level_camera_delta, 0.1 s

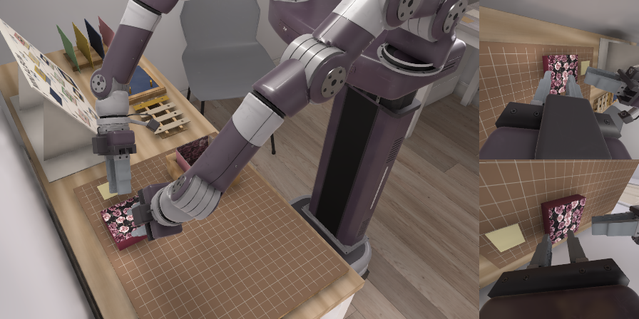R -240 664 592, 10 76 -64, 63 -55 -55, 32. L -183 658 498, -58 75 32, -28 -55 79, 32. Base. Camera 743, 2 69 72, 100 -3 0

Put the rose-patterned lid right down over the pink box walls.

R504511498 L502513504 B500500500
